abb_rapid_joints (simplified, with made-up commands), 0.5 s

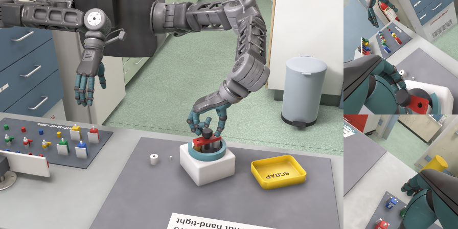R joints 107 11 -93 107 -111 90 -83, 451 90 177, 0 0 -100, 100 0 0, 96, tips 15 -12 123, 21 106 124, 4 106 125, -13 107 122. L joints -58 123 43 61 151 -89 -103, 539 466 146, 0 0 -100, 7 100 0, 36, tips 15 -21 124, 24 -72 125, 6 -72 125, -10 -40 66. Torso joints 274. Camera 1470 642 753, -83 -25 -50, -27 96 -3
T_ROB_R: MoveAbsJ [106.6,10.6,-92.6,107.3,-111.1,90.1,-82.9], v10, fine, tool0;
T_ROB_R: g_MoveTo 96.0;
T_ROB_R: Set_thumb [14.9,-12.0,123.1];
T_ROB_R: Set_index [21.1,105.6,124.2];
T_ROB_R: Set_middle [3.9,106.3,125.3];
T_ROB_R: Set_ring [-12.6,106.7,121.6];
T_ROB_L: MoveAbsJ [-58.3,122.5,42.9,61.1,150.7,-88.7,-102.6], v10, fine, tool0;
T_ROB_L: g_MoveTo 36.1;
T_ROB_L: Set_thumb [15.0,-21.3,124.5];
T_ROB_L: Set_index [23.9,-72.5,125.2];
T_ROB_L: Set_middle [5.8,-72.2,125.1];
T_ROB_L: Set_ring [-10.4,-40.1,66.2];
Set_torso [274.4];

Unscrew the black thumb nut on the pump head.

T_ROB_L: MoveAbsJ [-66.9,133.9,46.0,46.6,146.7,-108.4,-132.2], v150, fine, tool0;
T_ROB_L: g_MoveTo 10.1;
T_ROB_L: Set_thumb [15.6,-35.5,122.5];
T_ROB_L: Set_index [23.4,-63.4,124.7];
T_ROB_L: Set_middle [6.4,-63.3,124.2];
T_ROB_L: Set_ring [-10.4,-40.1,66.3];
